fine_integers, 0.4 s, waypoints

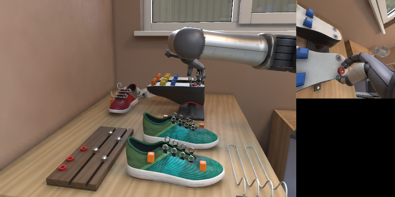R 0 -508 162, 0 0 -100, -98 20 0, 29, tips 12 19 105, 20 60 105, 5 61 105, -8 34 52. Base. Camera 855 112 382, -66 -70 -27, -73 68 0
32,-50839,16239,-19817,24341,-2,2867,1248,1898,10452,2023,5978,10522,514,6073,10507,-829,3439,5195,0,0,0

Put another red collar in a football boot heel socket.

32,-50839,16839,-19817,24341,-2,2915,1265,1898,10455,2021,5998,10520,510,6135,10501,-831,3380,5493,-11,3,-8
